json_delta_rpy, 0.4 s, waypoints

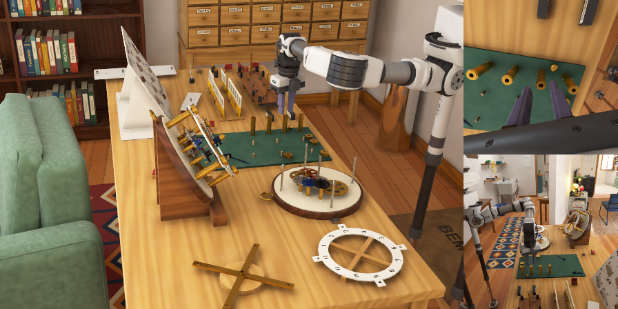R 634 -238 95, 0 0 -100, -90 -43 0, 28. Base. Camera 1077 1433 848, -14 -87 -48, -99 15 2

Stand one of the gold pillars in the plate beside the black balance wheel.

{"arm": {"position": {"x": -0.1, "y": 0.1, "z": -48.5}, "rotation": {"roll": -0.1, "pitch": -0.1, "yaw": 0.0}}, "base": {"forward": -0.1, "left": 0.2, "turn_left": 0.0}}
